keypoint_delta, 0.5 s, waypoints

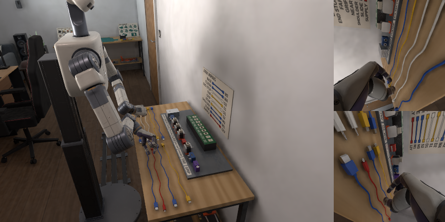R -116 793 975, 16 71 -69, 97 0 23, 5, tips 15 32 124, 16 61 124, 6 43 74, -10 40 66, -22 39 59. L -217 791 1387, -16 70 70, -97 0 -22, 5, tips 15 -33 124, 15 -61 125, 6 -44 74, -10 -40 66, -22 -39 59. Base. Camera 850, -2 48 88, 100 4 0

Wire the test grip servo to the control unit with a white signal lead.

R500500502495499499504499502t500498501i499503501m500499500r500500500l501500501 L499500503497501497506501499t500502501i499497501m500500500r500500501l501500500 B499602505
